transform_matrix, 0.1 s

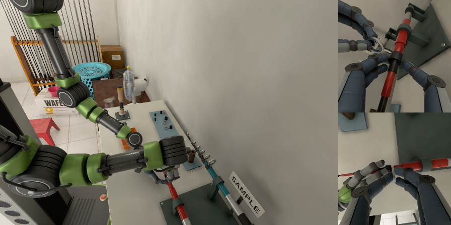R 571 -71 150, 17 0 -99, 36 -93 7, 0, tips 0 -10 145, 12 7 146, -12 7 146. L 566 -45 83, 80 -60 4, -17 -28 -95, 25, tips 0 22 145, 12 -20 147, -12 -20 147. Base. Camera 512 -446 747, 5 79 -61, 100 0 9
right matrix: 0.917 0.359 0.171 0.571 0.365 -0.931 -0.004 -0.071 0.158 0.066 -0.985 0.150; gripper: 0.000; thumb: 0.000 -0.010 0.145; index: 0.012 0.007 0.146; middle: -0.012 0.007 0.146
left matrix: -0.583 -0.165 0.796 0.566 -0.747 -0.277 -0.604 -0.045 0.321 -0.946 0.038 0.083; gripper: 0.025; thumb: 0.000 0.022 0.145; index: 0.012 -0.020 0.147; middle: -0.012 -0.020 0.147
base: 0.000 0.000 0.000

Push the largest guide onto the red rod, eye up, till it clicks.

right matrix: 0.917 0.359 0.172 0.571 0.365 -0.931 -0.004 -0.071 0.159 0.066 -0.985 0.151; thumb: 0.000 -0.003 0.142; index: 0.012 0.003 0.144; middle: -0.012 0.001 0.143
left matrix: -0.596 -0.147 0.790 0.566 -0.745 -0.264 -0.612 -0.047 0.299 -0.953 0.048 0.083; gripper: 0.018; thumb: 0.000 0.018 0.145; index: 0.012 -0.015 0.147; middle: -0.012 -0.015 0.147
